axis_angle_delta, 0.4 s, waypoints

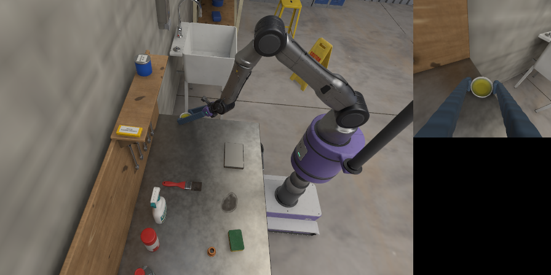R 868 -213 34, 56 -38 -74, -57 -82 0, 82. Camera 723 859 1245, 0 -60 -80, -100 -7 6

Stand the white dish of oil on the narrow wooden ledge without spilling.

position: -0.3 0.3 1.4; rotation: 0.06 -0.99 0.16 0.1; gripper: 7.2
